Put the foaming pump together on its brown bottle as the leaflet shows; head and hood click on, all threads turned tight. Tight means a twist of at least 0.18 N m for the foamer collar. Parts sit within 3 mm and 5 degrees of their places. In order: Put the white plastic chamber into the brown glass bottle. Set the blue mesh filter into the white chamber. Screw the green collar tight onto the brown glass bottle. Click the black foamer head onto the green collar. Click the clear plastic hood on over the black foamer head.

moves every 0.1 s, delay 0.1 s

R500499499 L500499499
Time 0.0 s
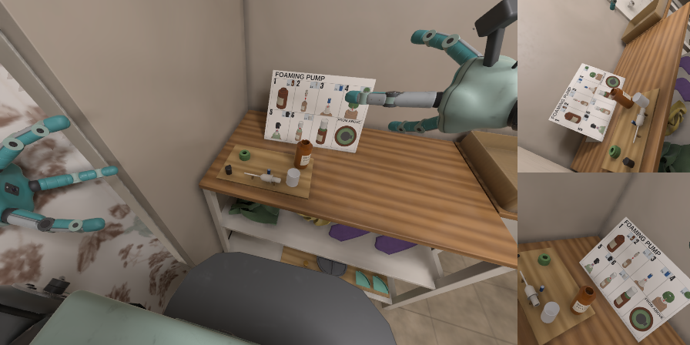C547 R556534331459529587591504542142t500418647i571541647m429541647e637552260 L434554302591507540535535413142t500582647i571459647m429459647e389618268 E513547

E492501
E472502
E441504
E407506
E377508
E354510
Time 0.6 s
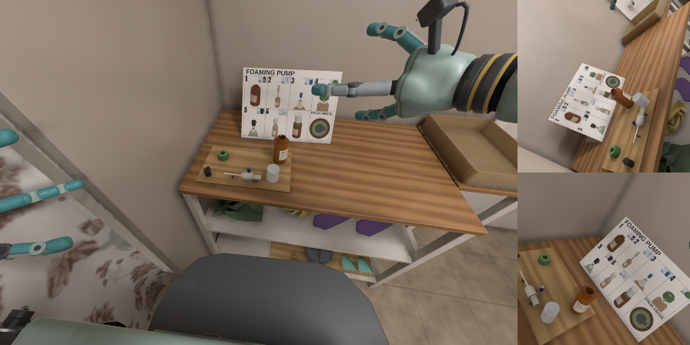C548 R537534340444529577582504558142t500418647i571541647m429541647e629552285 L422554288582507556551535421142t500582647i571459647m429459647e384618247 E503547

E341511
E339511
E347510
E365509
E393507
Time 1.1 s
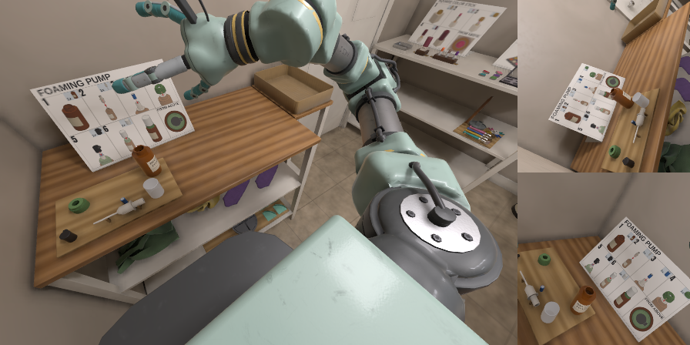C551 R449533334406529515517504598142t500418647i571541647m429541647e553551361 L405553217518507598592535480142t500582647i571459647m429459647e407617161 E458550

E427505
hold
hold
hold
hold
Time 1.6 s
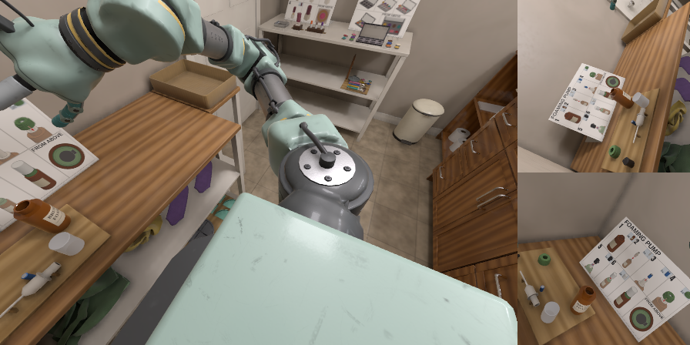C552 R413533307407529477478504597142t500418647i571541647m429541647e499550372 L418553182479507598592535517142t500582647i571459647m429459647e441617131 E435552

hold
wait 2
E507500
E525499
E554497
E586495
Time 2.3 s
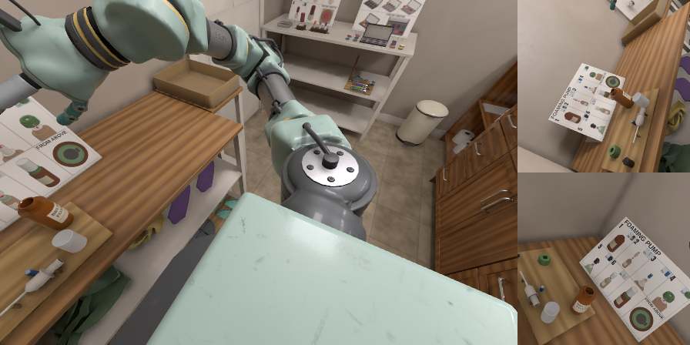C552 R417533311406529482482504598142t500418647i571541647m429541647e505550372 L415553186484507598593535513142t500582647i571459647m429459647e437617134 E438552

E617493
E641491
E658490
E665490
E663491
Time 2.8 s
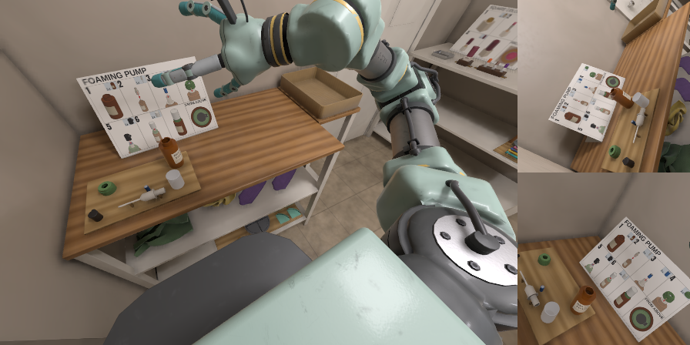C550 R481533345414529542545504589142t500418647i571541647m429541647e589551340 L405553245546507588582535454142t500582647i571459647m429459647e390618191 E475550

E650492
E629493
E601494
E567496
hold
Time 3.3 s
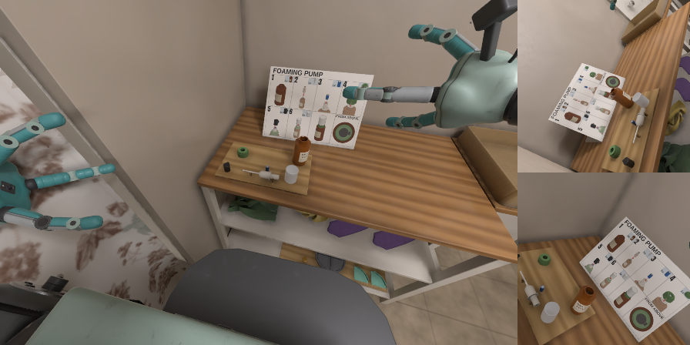C548 R559534329462529588592504539142t500418647i571541647m429541647e638552256 L437554304592507537533535412142t500582647i571459647m429459647e390618272 E515547

hold
hold
hold
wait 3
B501497501
B504490505
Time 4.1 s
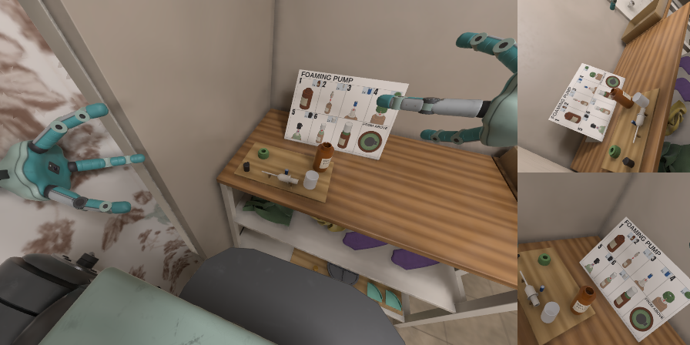C547 R567534324469529591595504531142t500418647i571541647m429541647e640552245 L443554309595507529525535410142t500582647i571459647m429459647e394618281 E520547

B509479510
B514468515
B519458518
B523450522
B526444525
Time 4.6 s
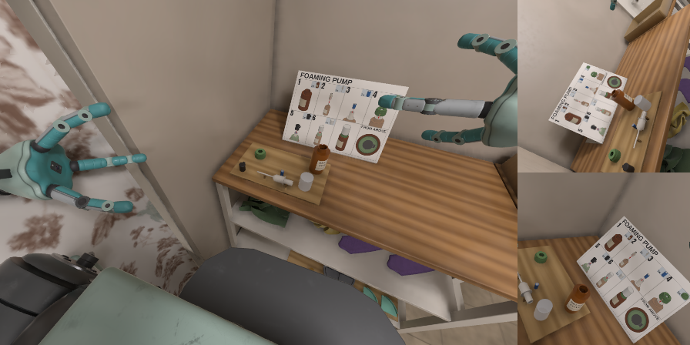C547 R568534324470529591595504531142t500418647i571541647m429541647e642553244 L444554309595507529525535410142t500582647i571459647m429459647e396618282 E520547

B528440528
B529437529
B529436530
B529437529
B527440528
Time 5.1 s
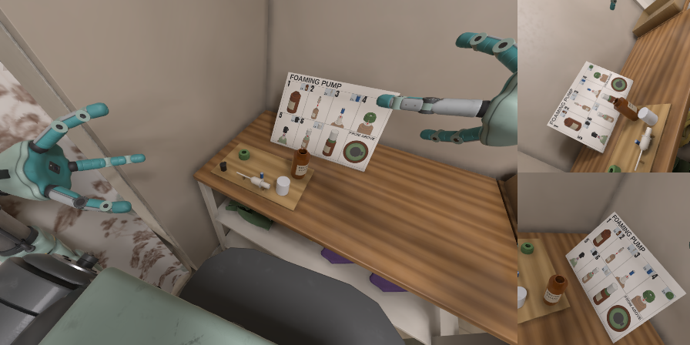C547 R567534324469529591595504531142t500418647i571541647m429541647e643552246 L443554309595507529525535410142t500582647i571459647m429459647e397618280 E520547

B525445525
B522452522
B518460518
B513470514
B509480509
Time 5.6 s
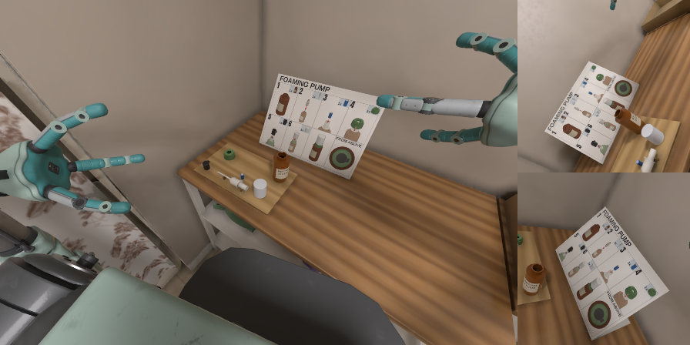C547 R567534324469529591595505531142t500418647i571541647m429541647e638552245 L443554309595508529525535410142t500582647i571459647m429459647e393618281 E520547

B504491504
hold
hold
hold
hold
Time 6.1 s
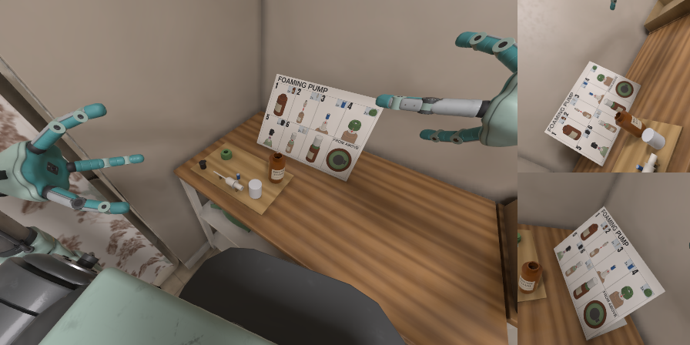C547 R567534324469529591595504531142t500418647i571541647m429541647e640552245 L443554309595507529525535410142t500582647i571459647m429459647e394618281 E520547

hold
hold
hold
R499498498
hold
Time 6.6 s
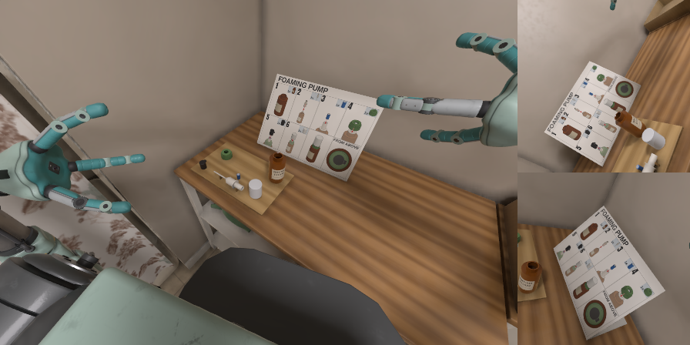C547 R567534324469529591595504531142t500418647i571541647m429541647e640552245 L443554309595507529525535410142t500582647i571459647m429459647e394618281 E520547

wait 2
Lt500496500i498501500m502501500
Lt500495501i492505502m508505502
Lt500479506i482511506m518511506
Lt500478506i482511505m518511505
Lt500481504i481511504m519511504
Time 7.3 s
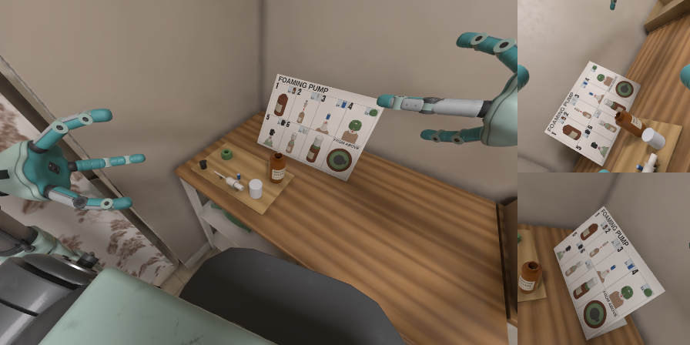C547 R567534324469529591595504531142t500418647i571541647m429541647e640552245 L443554309595507529525535410124t500570650i561465650m439465650e394618281 E520547

Lt500490501i481510502m519511502
Lt500494499i481510500m519510500
Lt500494499i481510499m519510499
Lt500493499i483510498m518510498
Lt500490498i485509498m515509498
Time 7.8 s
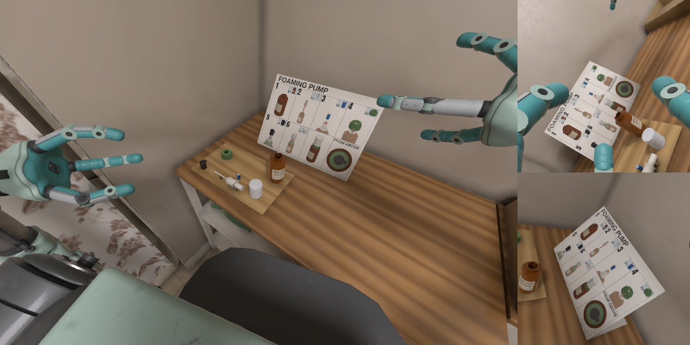C547 R567534324469529591595504531142t500418647i571541647m429541647e640552245 L443554309595507529525535410065t500551652i531482652m469482652e394618281 E520547

Lt500489497i486508498m514508498
Lt500489496i487508497m513508497
Lt500492497i487508497m513507497
Lt500495498i488507497m512507497
hold
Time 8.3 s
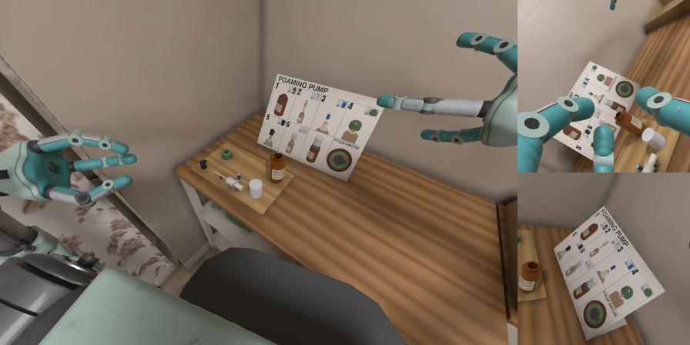C547 R567534324469529591595504531142t500418647i571541647m429541647e640552245 L443554309595507529525535410029t500537647i513492649m487492649e394618281 E520547

L500498498
L500498497i498501499
hold
L500498498
hold
hold
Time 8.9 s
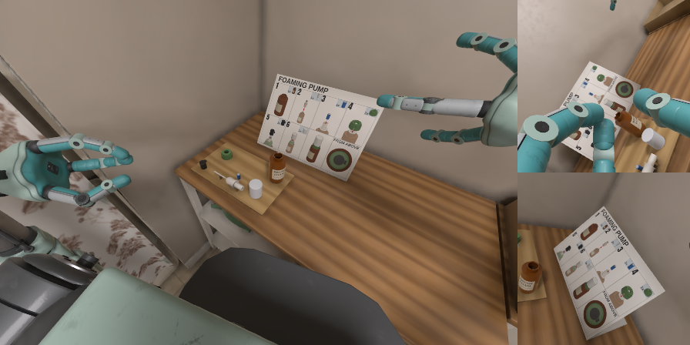C547 R567534324469529591595504531142t500418647i571541647m429541647e640552245 L443554308595507529525535410019t500536647i507496647m493496647e394618281 E520547

L502503501495500501500
L505508504488500502500
L507514508481499503500
L509518510477498503500
L511522513472498504500
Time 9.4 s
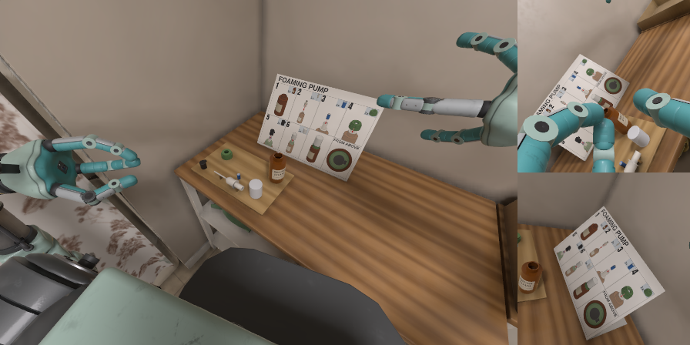C547 R567534324469529591595504531142t500418647i571541647m429541647e640552245 L445557311595514528525521405019t500536647i507496647m493496647e393617280 E520547

L513526515468497505500
L514528517464496506500
L515529518464494507500e488487502
L515529518464493507500e490486507
L516529518464492507500
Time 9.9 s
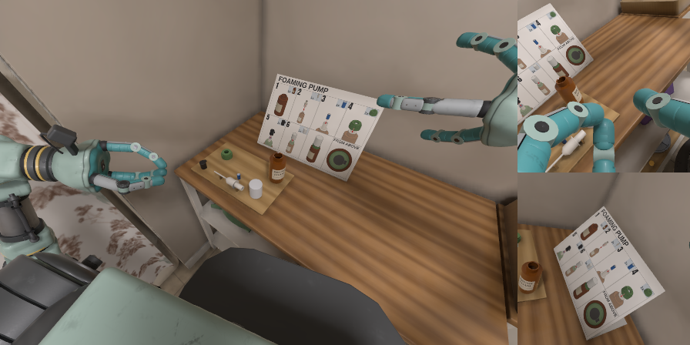C547 R567534324469529591595504531142t500418647i571541647m429541647e640552245 L451572319591537520532470410019t500536647i507496647m493496647e387613278 E520547

L516528519465490508500
L517528519465489509500
L517527520466487510500
L518527520467485510500e498483524
L518527520469483512500e501483528
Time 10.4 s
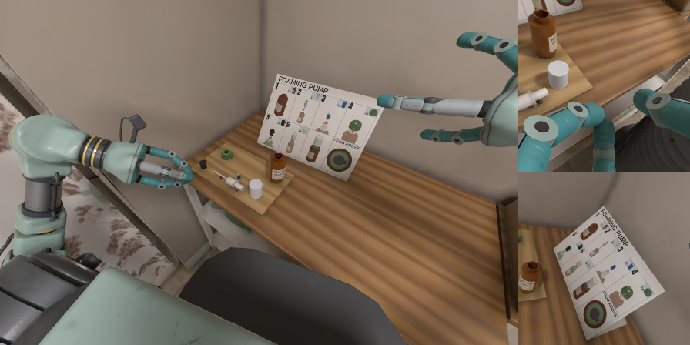C547 R567534324469529591595504531142t500418647i571541647m429541647e640552244 L458584326583555510549437439019t500536647i507496647m493496647e384607283 E520547

L519526520470482513500e504483532
L519525520472481515500e505480535
L519523520474479516500e509479538
L519521519476478518500e514479542
L519520519479477519500
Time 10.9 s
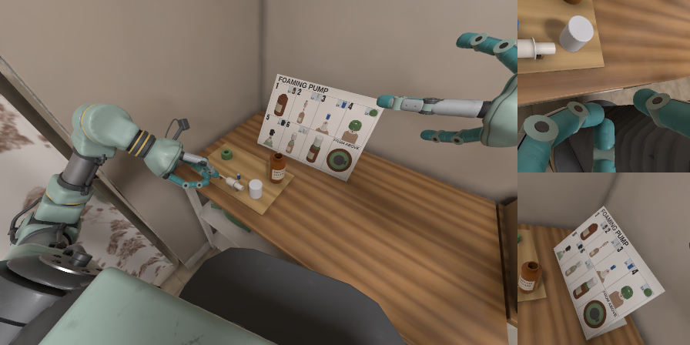C547 R567534324470529591595504531142t500418647i571541647m429541647e640552244 L466598337565576503576436492019t500536647i507496647m493496647e387597300 E520547

L520518519481476521500
L520516518484476523500
L520515518486476525500
L520514517487476526500e539470548
L520514517488476527500e540464546
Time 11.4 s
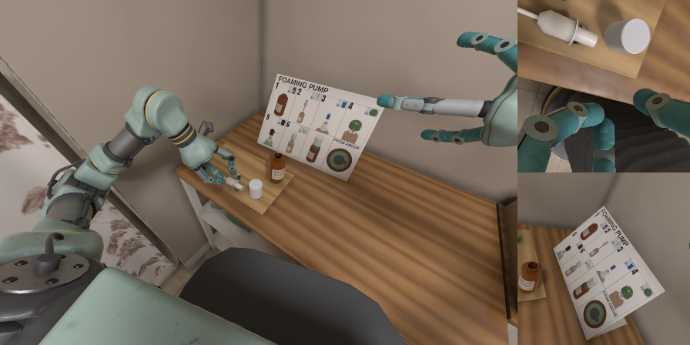C547 R567534324470529591595504531142t500418647i571541647m429541647e640552244 L474606345534594499588469535019t500536647i507496647m493496647e400586321 E520547

L519514517488476527500e540460542
L519514518488476526500e546459539
L518515518488476526500e548462534
L518514518488477525500e552464530
L516514516489479524500e551469524
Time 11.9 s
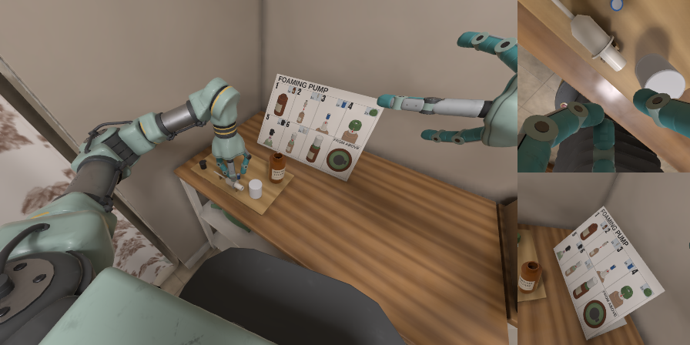C547 R567534324469529591595504531142t500418647i571541647m429541647e639552244 L481613352500599487576508565019t500536647i507496647m493496647e415572335 E520547

L512510513492484518500e543477517
L508507508495489513500e532482511
L504502504498494506500
hold
hold
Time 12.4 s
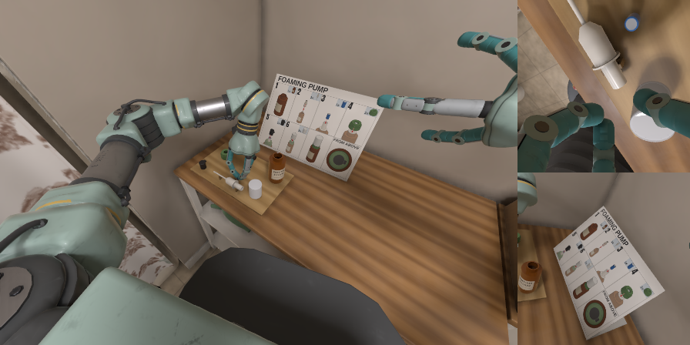C547 R567534323469529591595504531142t500418647i571541647m429541647e639552244 L484616356482595475557531576019t500536647i507496647m493496647e431562342 E520547

L499499499
hold
hold
hold
L498505498
L497512497
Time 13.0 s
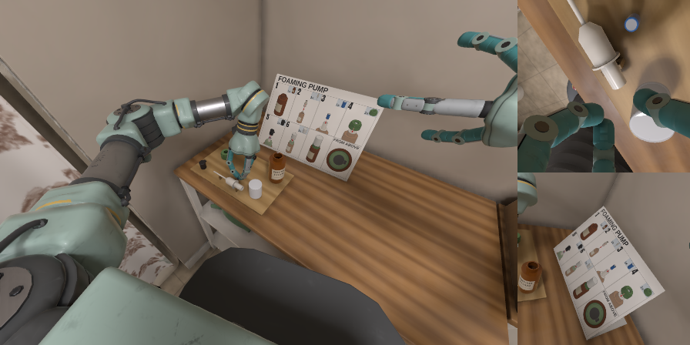C547 R567534323469529591595504531142t500418647i571541647m429541647e639552244 L485616357482595475557531577019t500536647i507496647m493496647e431562342 E520547

L495520495
L495524495
L494526494
L495526495
L496520497
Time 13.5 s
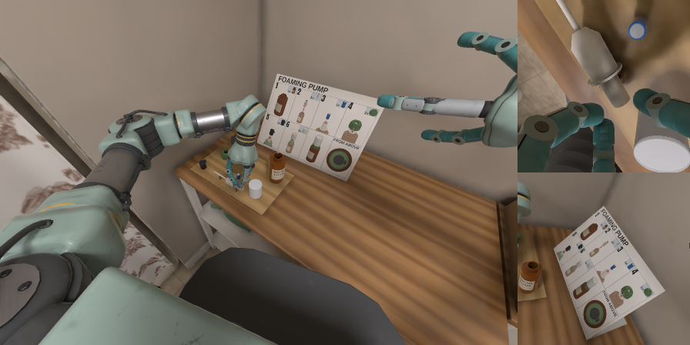C547 R567534323469529591595504531142t500418647i571541647m429541647e639552244 L483626355482595475557531577019t500536647i507496647m493496647e430567341 E520547

L499514500
hold
hold
L500502499
hold
hold
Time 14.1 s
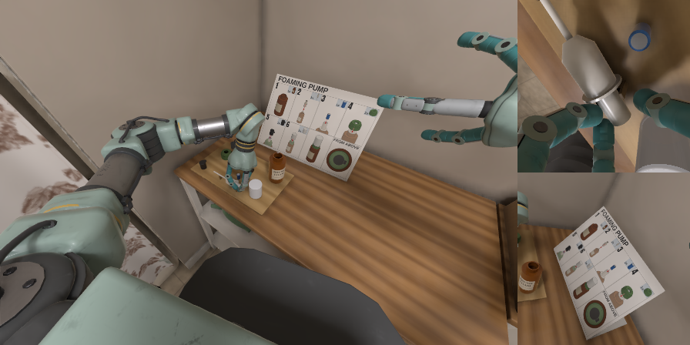C547 R567534324469529591595504531142t500418647i571541647m429541647e639552244 L482631355482595475556531577019t500536647i507494647m493496647e429571340 E520547

Lt500494502
hold
Lt500494501
Lt500491500m501501499
L500501498499501500500t500490499m501501498
Lt500490499m500501498
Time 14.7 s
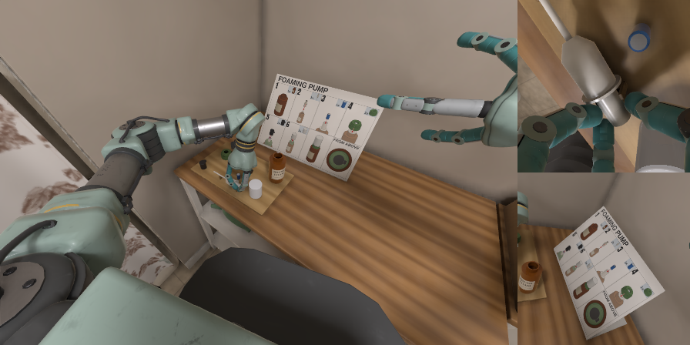C547 R567534324469529591595504531142t500418647i571541647m429541647e639552244 L482631355482595475556531577014t500527649i507494647m493495647e429571340 E520547

Lt500488498
L499501498500500500500t500487496m501504498
L499501498t500485495m502505499
Lt500483493m503508499
Lt500482492m501509500
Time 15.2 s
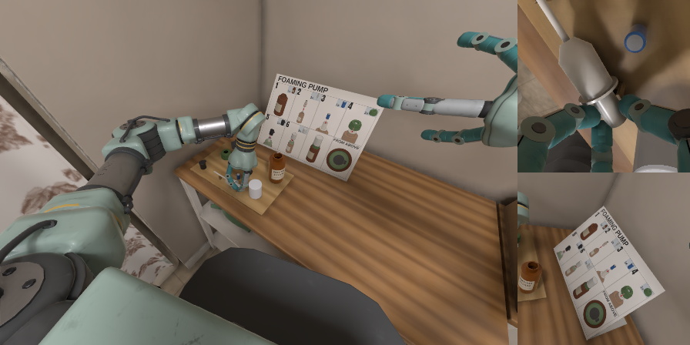C547 R567534324469529591595504531142t500418647i571541647m429541647e639552244 L482631355481595475557531576012t500522649i507492647m492494647e430571340 E520547

Lm501510499
hold
L498500497
L498494497
L498485497
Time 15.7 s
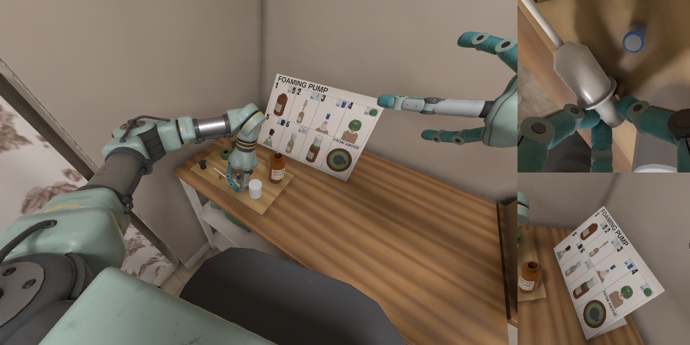C547 R567534323469529591595504531142t500418647i571541647m429541647e639552244 L483631355481595476557531576012t500521648i507492647m492493649e430571340 E520547

L500470499499498497500t500493498m501503498
L503458501498497493500t500489497i500504499
L508448504496494486500t500487496i500503500e489486499
L511443506495492479500t500485494i499502499
L514439508493490475500t500483492
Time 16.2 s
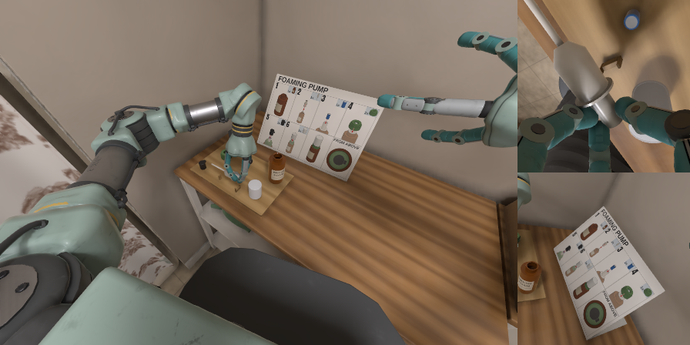C547 R567534323469529591595504531142t500418647i571541647m429541647e639552244 L484616356493596472556527578013t500519648i508490648m492490648e427565341 E520547

L514438509493490473500t500483491i499503499m500505498
L515438508493490473500
L515439508493489472500t500510505
L516442508492489471500t500512506
L517447509492488469500e500519497
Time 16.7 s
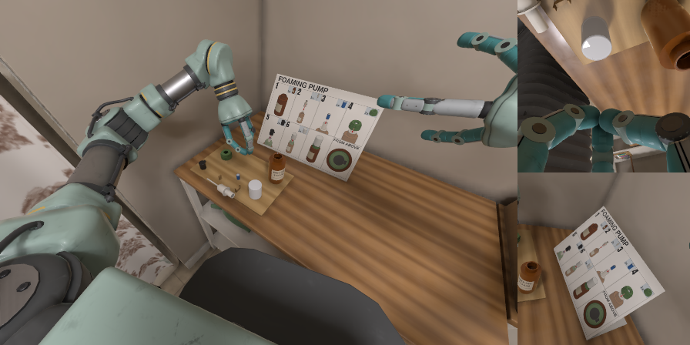C547 R567534323469529591595504531142t500418647i571541647m429541647e639552244 L493589360536587465552513585003t500508644i507492647m491494647e421563339 E520547

L518456509491488467500
L519466509491487466500
L520477509491487466500
L521486509491486466500
L521495509491486466500
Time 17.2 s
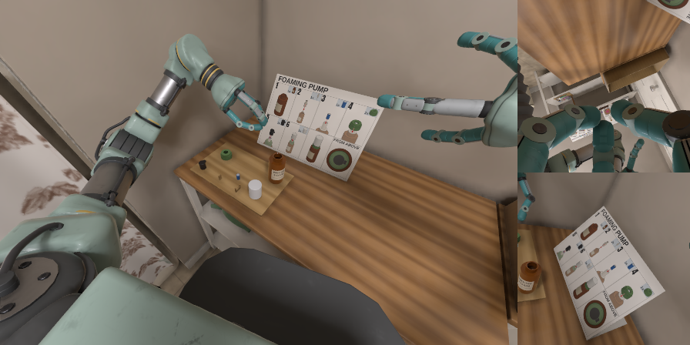C547 R567534324469529591595504531142t500418647i571541647m429541647e640552244 L503571365581549468537501593008t500515647i507492647m491495647e422580335 E520547

L521500508491487466500e523566477
L521504508491487467500
L520504507492488469500
L515504506493490476500
L510502504496493483500
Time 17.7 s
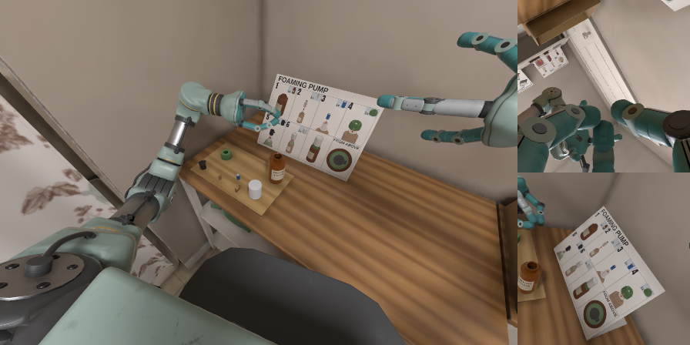C547 R567534324469529591595504531142t500418647i571541647m429541647e639552244 L513571369598502481519500598008t500516647i507492647m491495647e433606325 E520547

L505500502498496491500
hold
hold
hold
hold
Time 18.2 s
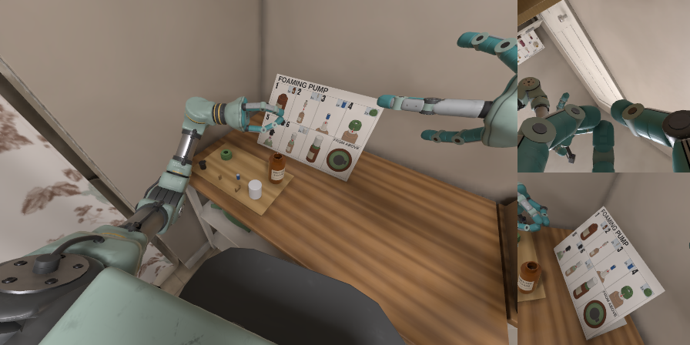C547 R567534324469529591595504531142t500418647i571541647m429541647e639552244 L514571370599494485515501599008t500516647i507492647m491495647e436610322 E520547

hold
hold
hold
hold
hold
